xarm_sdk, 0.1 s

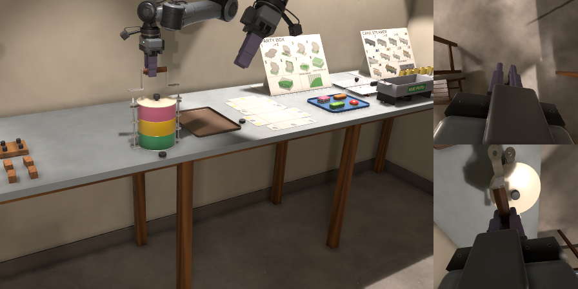R 267 -325 1066, 1 -1 -100, 23 97 -1, 19. L 411 246 1239, 56 0 -83, -47 -83 -32, 14. Base. Camera 1141 924 1469, -64 -66 -41, -73 68 4
right.set_servo_cartesian([266.6, -325.3, 1065.6, -179.7, 0.4, 166.8])
right.set_gripper_position(168)
left.set_servo_cartesian([411.4, 246.1, 1238.9, -159.1, -27.8, -39.6])
left.set_gripper_position(130)
base.move(0.0, 0.0, 0.0)

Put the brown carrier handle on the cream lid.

right.set_servo_cartesian([275.1, -304.7, 1058.6, -180.0, 0.5, 166.8])
right.set_gripper_position(0)
left.set_servo_cartesian([411.5, 246.4, 1239.0, -159.1, -27.8, -39.6])
